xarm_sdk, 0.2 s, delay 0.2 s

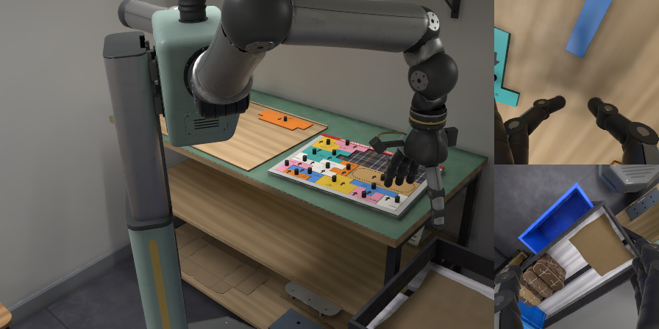R 382 -499 341, 0 0 -100, 0 100 0, 126, tips 0 -75 145, 23 74 147, 0 74 147, -23 74 147. L 119 694 75, 0 -1 -100, 56 83 -1, 25, tips 0 22 145, 23 -99 132, 0 -21 146, -23 -101 130. Base. Camera -60 -1249 873, 15 86 -48, 98 -20 -5
right.set_servo_cartesian([382.4, -499.2, 340.7, 180.0, 0.0, 180.0])
right.set_gripper_position(850)
right.move_thumb(0.0, -75.3, 145.1)
right.move_index(23.0, 73.7, 146.7)
right.move_middle(0.0, 73.7, 146.7)
right.move_ring(-23.0, 73.7, 146.7)
left.set_servo_cartesian([118.9, 693.8, 75.1, -179.5, 0.4, 145.8])
left.set_gripper_position(170)
left.move_thumb(0.0, 22.3, 145.1)
left.move_index(23.0, -98.8, 132.5)
left.move_middle(0.0, -20.6, 146.3)
left.move_ring(-23.0, -101.3, 130.4)
base.move(0.0, 0.0, 0.0)

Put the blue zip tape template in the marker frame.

right.set_servo_cartesian([381.9, -498.8, 339.6, 179.9, -0.1, 180.0])
right.move_index(23.0, 73.6, 146.8)
right.move_middle(0.0, 73.6, 146.8)
right.move_ring(-23.0, 73.6, 146.8)
left.set_servo_cartesian([38.4, 783.3, 73.1, -180.1, -0.2, 138.0])
left.set_gripper_position(171)
left.move_thumb(0.0, 23.1, 145.1)
left.move_index(23.0, -102.6, 129.1)
left.move_middle(0.0, -20.6, 146.4)
left.move_ring(-23.0, -102.8, 129.5)
base.move(0.1, -0.1, 0.0)
